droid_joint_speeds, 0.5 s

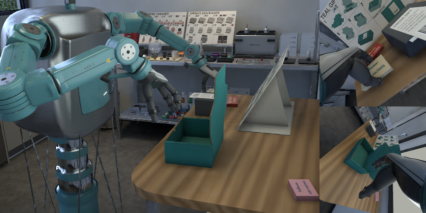R joints 64 60 -51 119 81 -65 -33, 479 -202 204, 33 -7 -94, 20 98 0, 92, tips 15 -7 125, 21 100 126, 4 100 125. L joints 17 89 -40 88 97 -23 -9, 435 561 43, 0 0 -100, -100 3 0, 53, tips 15 -13 124, 21 -81 125, 4 -81 125. Torso joints 300. Base. Camera 830 -1115 539, -35 88 -31, 93 36 -5

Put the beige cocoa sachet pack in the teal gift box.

[0.00, 0.00, 0.00, 0.00, 0.00, 0.00, 0.00, 0.05, 0.000, 0.000, 0.000, 0.000, 0.000, 0.000, 0.000, 0.000, 0.000, 0.07, 0.28, 0.04, 0.16, 0.20, -0.10, 0.01, 0.60, 0.000, 0.000, 0.000, 0.000, 0.000, 0.000, 0.000, 0.000, 0.000, 0.000, 0.000, 0.000, 0.000]
